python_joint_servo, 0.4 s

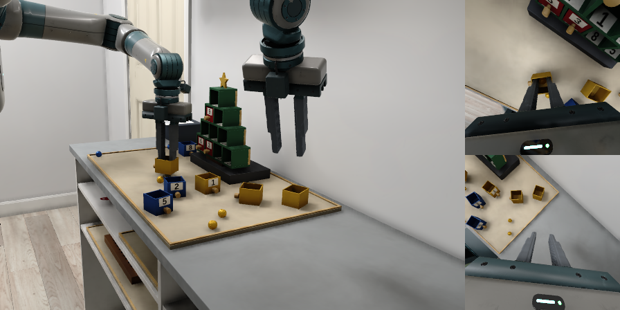R joints -29 138 -8 113 -31 20 -39, 563 -439 207, 31 22 -93, 58 -82 0, 34. L joints 86 22 -104 109 -99 77 127, 523 47 55, -1 0 -100, 63 -77 -1, 23. Torso joints 699. Base. Camera 85 -1043 395, 49 83 -26, 86 -50 3
right.servo_j([-0.501, 2.413, -0.141, 1.978, -0.549, 0.346, -0.685])
right.gripper.move(0.034)
left.servo_j([1.498, 0.390, -1.809, 1.902, -1.724, 1.344, 2.225])
left.gripper.move(0.023)
torso.move(0.699)
base.move(0.000, 0.000, 0.000)

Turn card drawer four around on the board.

right.servo_j([-0.497, 2.414, -0.142, 1.979, -0.549, 0.349, -0.685])
left.servo_j([1.475, 0.347, -1.794, 1.794, -1.725, 1.340, 2.517])
left.gripper.move(0.018)
torso.move(0.698)
